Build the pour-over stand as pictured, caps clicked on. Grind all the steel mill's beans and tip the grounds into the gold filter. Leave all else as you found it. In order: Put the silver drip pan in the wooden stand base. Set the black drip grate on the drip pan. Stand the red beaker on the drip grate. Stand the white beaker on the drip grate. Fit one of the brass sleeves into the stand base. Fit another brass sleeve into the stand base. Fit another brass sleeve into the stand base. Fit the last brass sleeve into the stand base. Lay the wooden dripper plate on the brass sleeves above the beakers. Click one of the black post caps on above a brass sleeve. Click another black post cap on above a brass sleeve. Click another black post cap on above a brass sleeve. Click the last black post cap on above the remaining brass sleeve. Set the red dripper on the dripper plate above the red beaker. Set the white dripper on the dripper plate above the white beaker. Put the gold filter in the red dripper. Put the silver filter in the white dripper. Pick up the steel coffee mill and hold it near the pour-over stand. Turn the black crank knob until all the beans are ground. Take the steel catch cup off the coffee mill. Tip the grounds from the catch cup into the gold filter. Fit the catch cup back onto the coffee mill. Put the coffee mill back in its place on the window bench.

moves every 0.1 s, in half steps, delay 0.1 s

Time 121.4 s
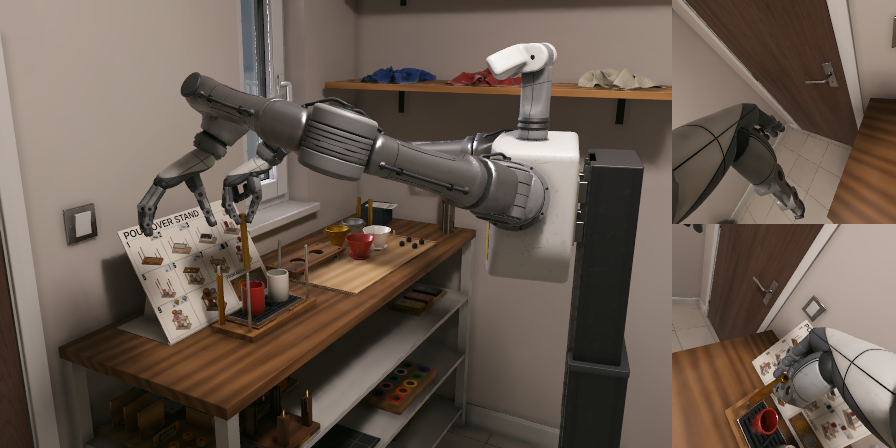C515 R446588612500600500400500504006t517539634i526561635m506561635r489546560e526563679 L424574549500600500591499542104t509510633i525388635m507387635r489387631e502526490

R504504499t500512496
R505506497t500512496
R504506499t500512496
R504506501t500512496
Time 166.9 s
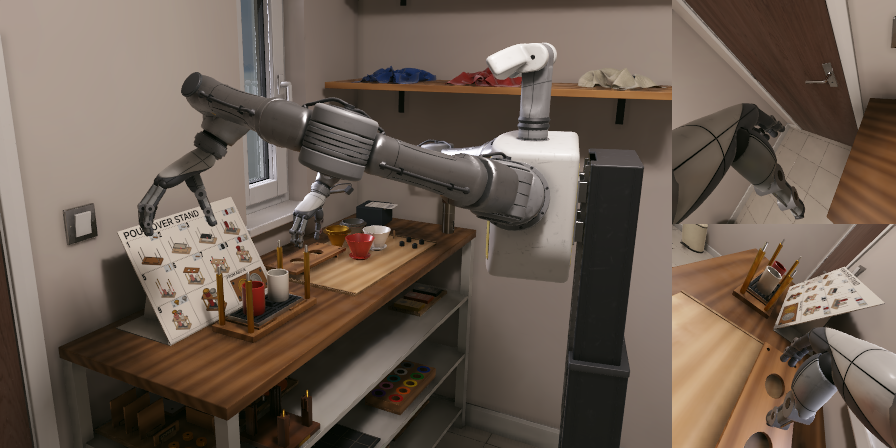C515 R479643742492600505438499421077t511504634i526597636m507598636r489543571e579579736 L424574549500600500591500542104t509510633i525388635m507387635r489387631e502526490

R502516535504490501500
R502508521
R502502511
R502500502502500500500
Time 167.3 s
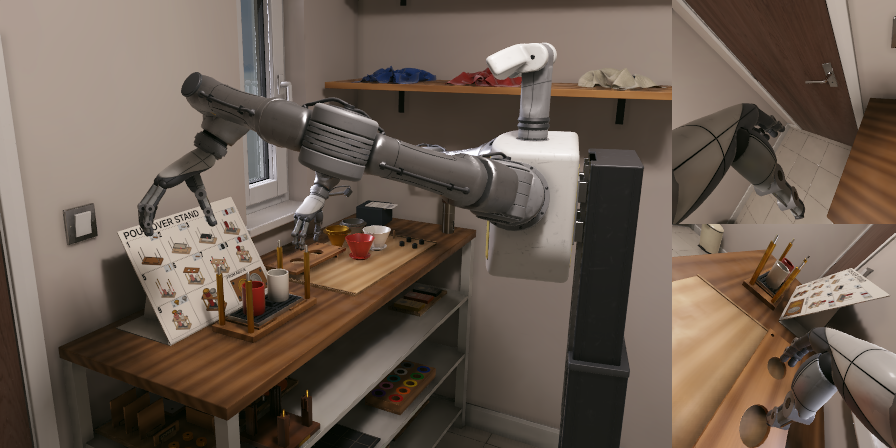C515 R479645747492599506442500419077t511504634i526597636m507598636r489543571e575580734 L425573549500600500591500542104t509510633i525388635m507387635r489387631e502526490

R502502498
R502502498
R502502498
hold
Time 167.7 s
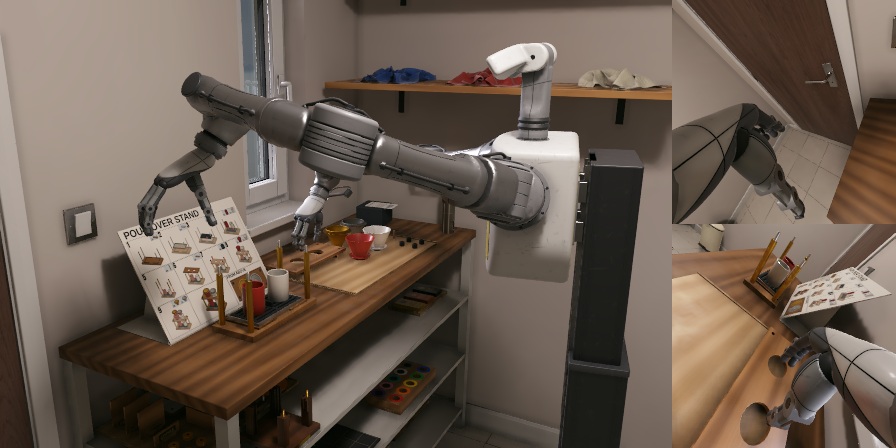C515 R479646747492599506442500419077t511504634i526597636m507598636r489543571e574580733 L425573549500600500591500542104t509510633i525388635m507387635r489387631e502526490

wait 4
R503496496
hold
hold
R502502498
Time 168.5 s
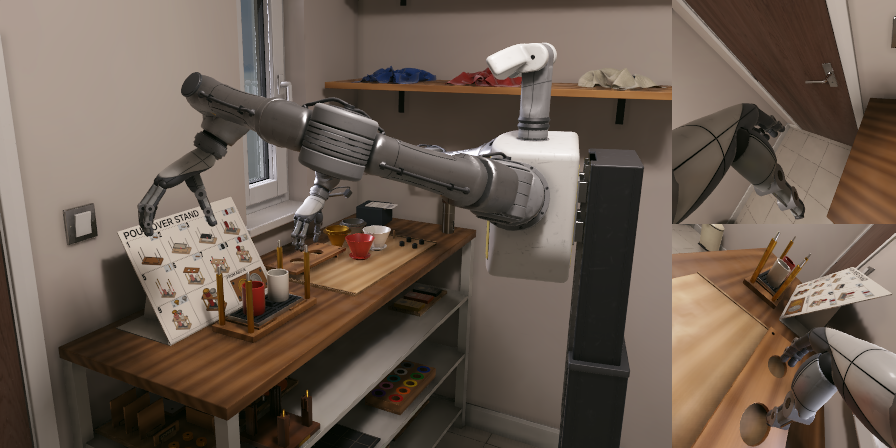C515 R479646747492599507442501419077t511504634i526597636m507598636r489543571e574580733 L425574549500600500591500542104t509510633i525388635m507387635r489387631e502526490

R500516498
R496534497e473514481
R498544498e471518479
R500542498e473520479
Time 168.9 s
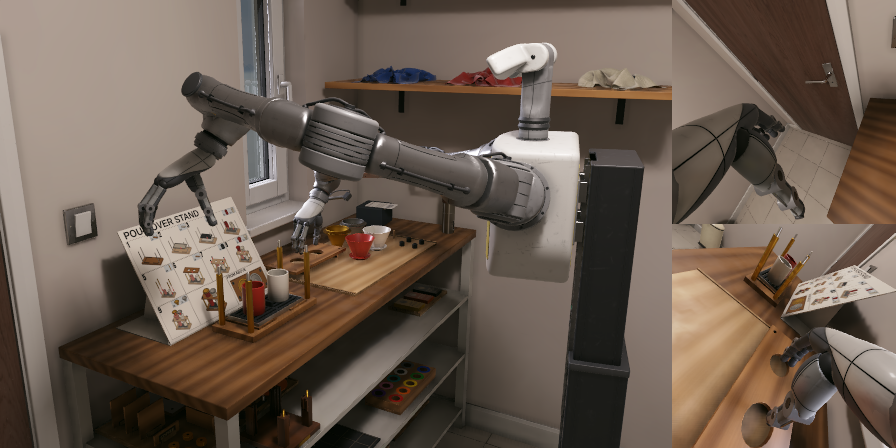C515 R478651747492599506442500419077t511504634i526597636m507598636r489543571e572583731 L425573549500600500591500542104t509510633i525388635m507387635r489387631e502526490

R502532498
R502518498
R502506498500502502500
hold
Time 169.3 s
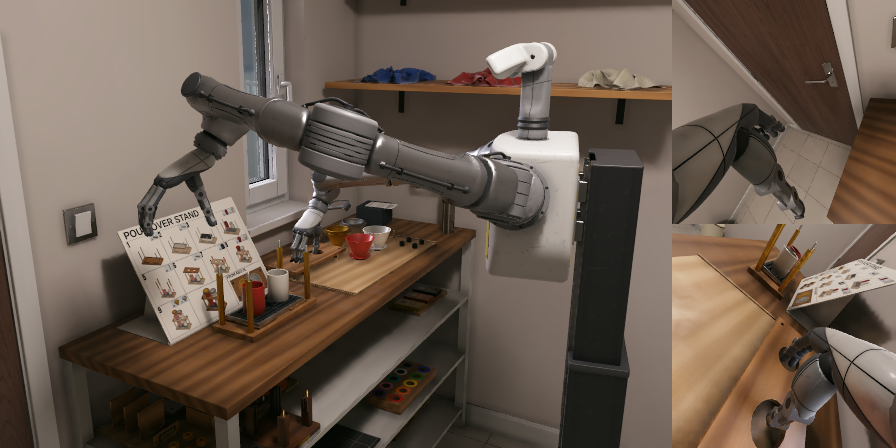C515 R478657747492599506442500419077t511504634i526597636m507598636r489543571e570585729 L425574549500600500591500542104t509510633i525388635m507387635r489387631e502526490

R504498499500500500500
Rm500498500
Rt501503500i500497500m500495500
Rt501506500i500493500m500492500
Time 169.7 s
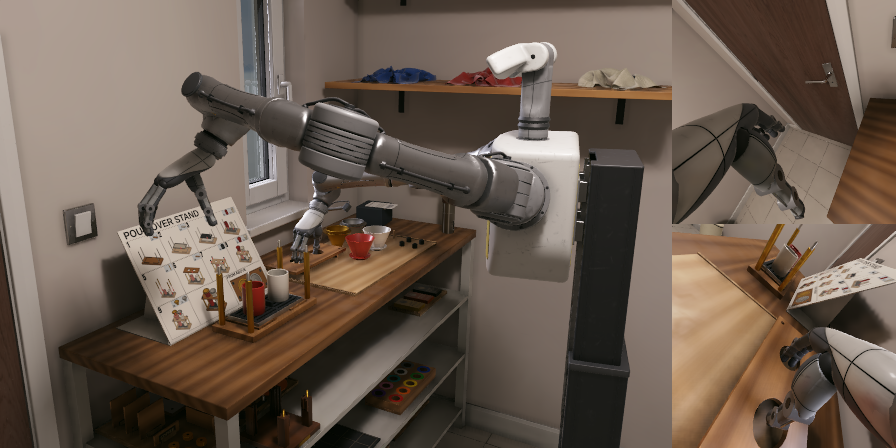C515 R478658747492599506442500419076t511504634i526597636m507597636r489543571e570585729 L425573549500600500591500542104t509510633i525388635m507387635r489387631e502526490

Rt502509500i500490500m500490500
Rt502510500i500490500m500489500
Rt502509500i500490500m500489500
Rt502509500i500490500m500489500
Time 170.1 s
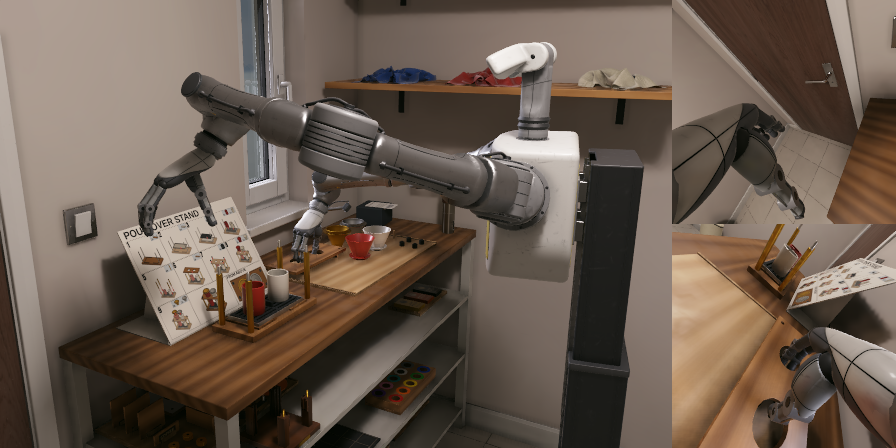C515 R478658747492599506442500419054t513515634i526585636m507584636r489543571e570585729 L425573549500600500591500542104t509510633i525388635m507387635r489387631e502526490

Rt500501500i500494500m500500499
Rt500507499i500497499m500496498
Rt502525495i499490497m499489496r500500497
Rt504540489i498482495m499481494
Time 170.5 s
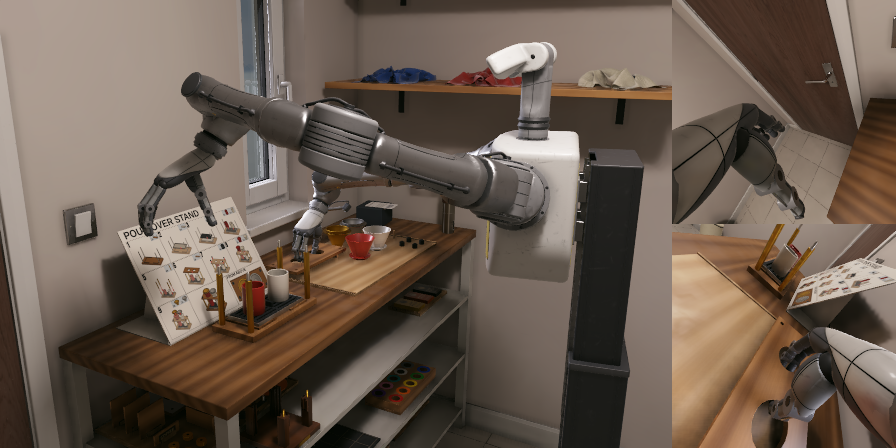C515 R478658747492599506442500419048t513517634i526581635m507581635r489544571e570585729 L425574549500600500591500542104t509510633i525388635m507387635r489387631e502526490

Rt504542487i498480495m499479493r500500497
R503496496t504543486i498477494m499477492r500500497
Rt504543486r500500497
Rt504543486r500500497
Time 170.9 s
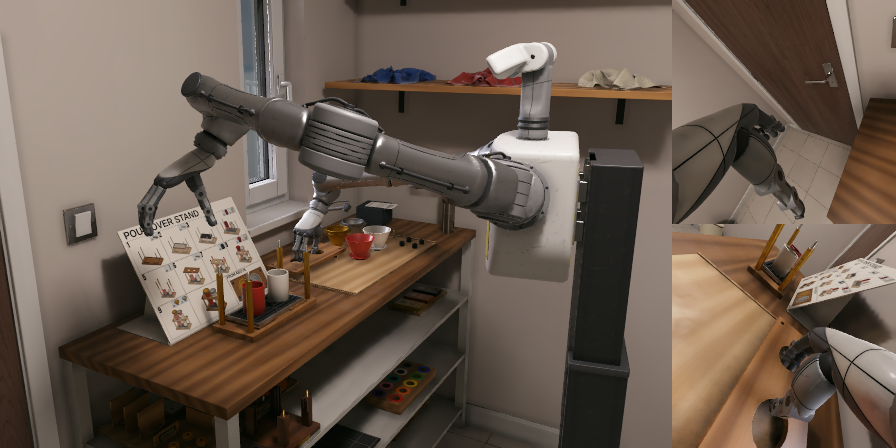C515 R478658747492599506442500419046t513518634i526580635m507581635r489544566e570585729 L425574549500600500591500542104t509510633i525388635m507387635r489387631e502526490

Rt504543486r500501497
Rt504543486m499477493r500501497
R502492498t504543486r500501497
R502476498t504543486
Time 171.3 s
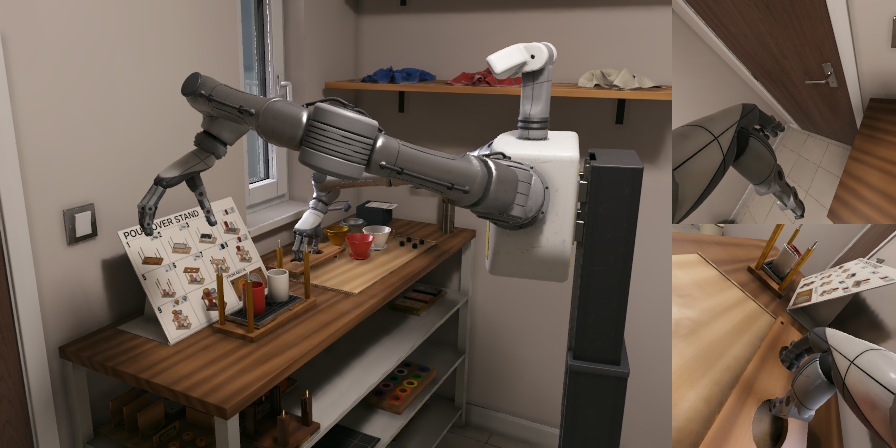C515 R478657747492599506442500419046t513518634i526580635m507581635r489545562e570585729 L425574549500600500591500542104t509510633i525388635m507387635r489387631e502526490

R502454498t504543485r500501498
R504432499t504543486
R503416494t504543486r500502499
R500402488t504543486m499477492e508454514
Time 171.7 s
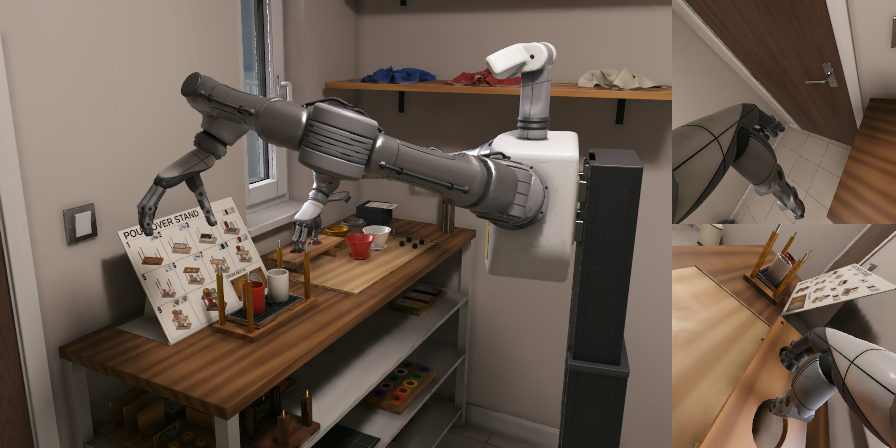C515 R478648747492599506442500419046t513518634i526580635m507581636r489546561e572582732 L425574549501600500591500542104t509510633i525388635m507387635r489387631e502526490

R498394479t504543486e504448513
R492394462t504543486e498452510
R485404445t504543486e497460504
R481420425500498500500t504543486e492470499
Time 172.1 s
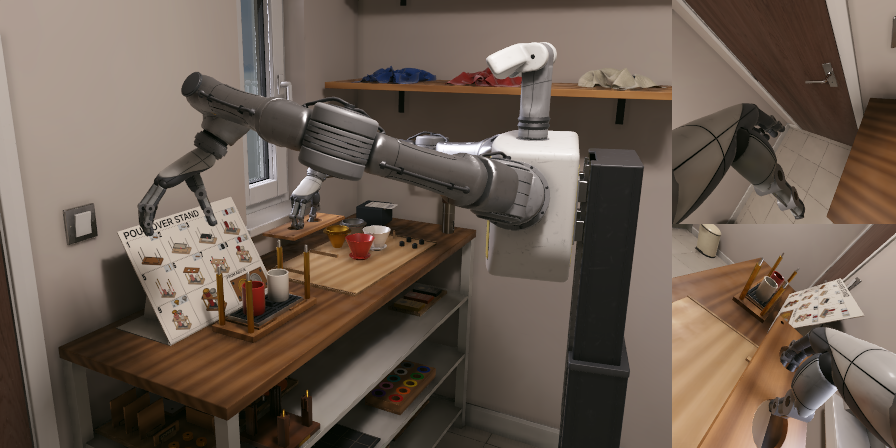C515 R476625740492599506442500419046t513518634i526580635m507581636r489547560e576569736 L425574549500600500591500542104t509510633i525388635m507387635r489387631e502526490

R479434413t504543486e485474495
R475448402t504543486e479482490
R473458398t504543486e472490487
R472468394498498500500t504543486e465494482
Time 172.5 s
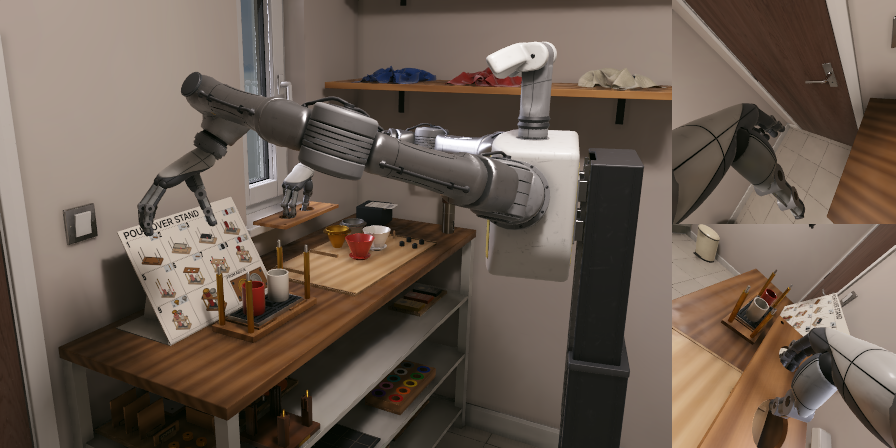C515 R470613720492599507442501418046t513518634i526580635m507581636r489547560e574565735 L425573549500600500591500542104t509510633i525388635m507387635r489387631e502526490

R472476394t504543486e459496479
R472478394t504543486e456496476
R472484392t504543486e458496474
R472484392500498502500t504543486
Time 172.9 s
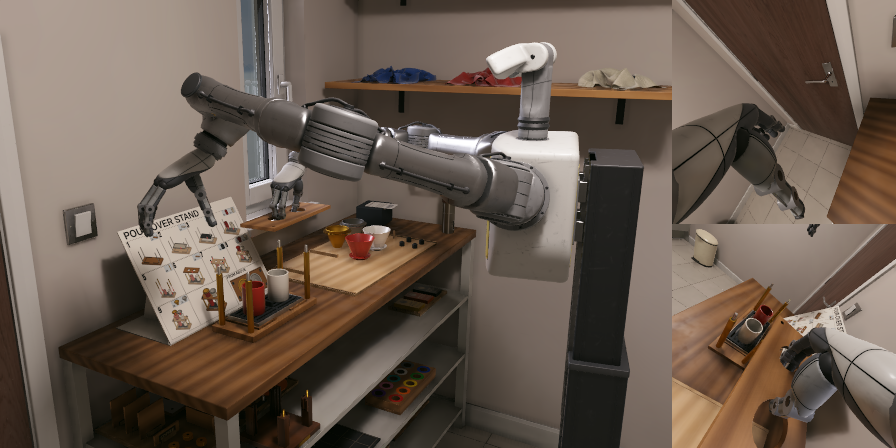C515 R465610701492600506443501418046t513518634i527580635m507581636r489547560e569564733 L424574549501600500591500542104t509510633i525388635m507387635r489387631e502526490

R472488392t504543486
R472492392t505543486
R470492393t505543486
R472494394t505543486e445498454
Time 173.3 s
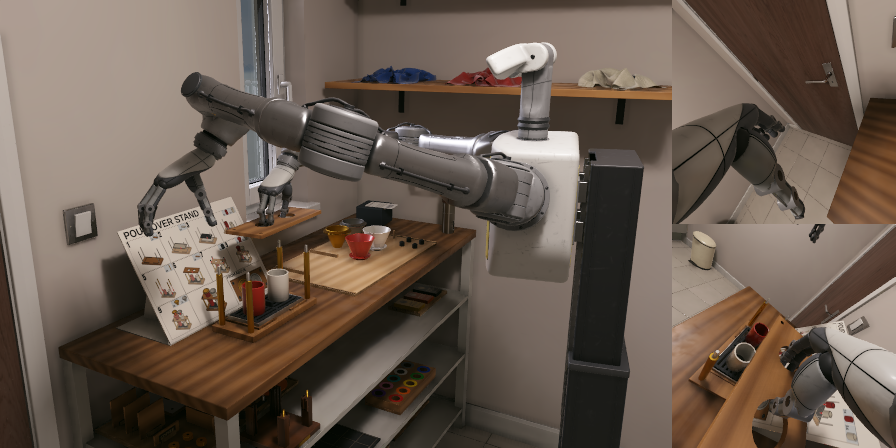C515 R457608675492599506443501418046t513518634i527580635m507581636r489547560e556563724 L424574549500600500591500542104t509510633i525388635m507387635r489387631e502526490

R474496394500498502500t505543486e444500449
R475500400t505543486e448506448
R476506406t505543486e451510447
R482514428t505543486e459510454
